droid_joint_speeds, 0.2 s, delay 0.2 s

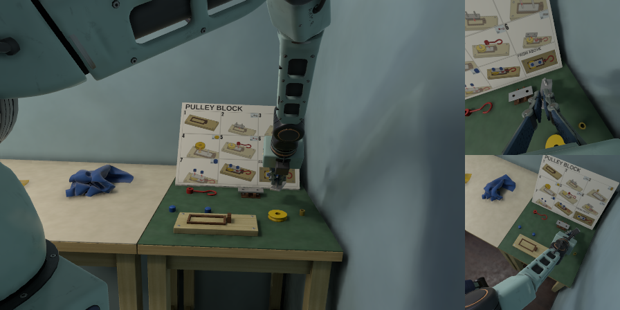R joints 33 58 36 91 -136 -3 -91, 747 15 80, 64 32 -70, 45 -89 1, 6. Torso joints 411. Base. Camera -37 -305 364, 83 50 -25, 53 -85 4

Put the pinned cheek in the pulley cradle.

[0.10, 0.03, 0.44, 0.70, -0.22, 1.23, 0.79, 0.97, 0.001, 0.000, 0.000, 0.00]
